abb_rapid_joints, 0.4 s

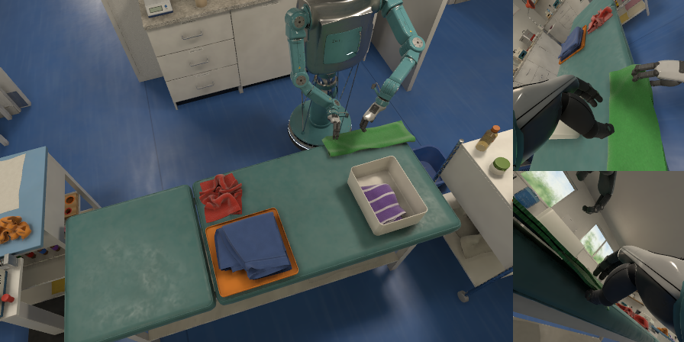R joints 27 7 -81 53 -70 -91 128, 481 -147 700, 78 -34 -52, 48 -21 85, 34, tips 15 24 124, 21 72 125, 4 74 125. L joints 75 10 -79 66 73 -56 -11, 558 -24 846, -5 9 -100, -45 89 10, 50, tips 15 -14 124, 22 -79 125, 4 -80 125. Torso joints 292. Base. Camera 1540 -811 2253, -54 10 -84, 29 96 -7
T_ROB_R: MoveAbsJ [26.9,7.3,-81.0,53.0,-70.4,-91.2,128.3], vmax, fine, tool0;
T_ROB_R: g_MoveTo 34.0;
T_ROB_R: Set_thumb [15.2,23.7,124.1];
T_ROB_R: Set_index [21.1,71.5,125.3];
T_ROB_R: Set_middle [4.2,73.9,125.0];
T_ROB_L: MoveAbsJ [75.2,10.5,-79.3,65.9,73.1,-55.6,-11.2], vmax, fine, tool0;
T_ROB_L: g_MoveTo 50.3;
T_ROB_L: Set_thumb [14.6,-14.1,124.2];
T_ROB_L: Set_index [21.6,-79.2,125.4];
T_ROB_L: Set_middle [3.9,-79.6,125.4];
Set_torso [292.0];
Set_base [0.0,0.0,0.0];

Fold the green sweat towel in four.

T_ROB_R: MoveAbsJ [26.8,9.9,-80.2,59.6,-68.7,-90.4,124.6], vmax, fine, tool0;
T_ROB_R: g_MoveTo 24.2;
T_ROB_R: Set_thumb [15.3,27.6,124.5];
T_ROB_R: Set_index [21.1,65.8,125.4];
T_ROB_R: Set_middle [4.2,66.5,125.4];
T_ROB_L: g_MoveTo 50.6;
T_ROB_L: Set_thumb [14.7,-13.8,124.2];
T_ROB_L: Set_index [21.5,-79.4,125.4];
Set_base [0.2,-0.2,0.0];
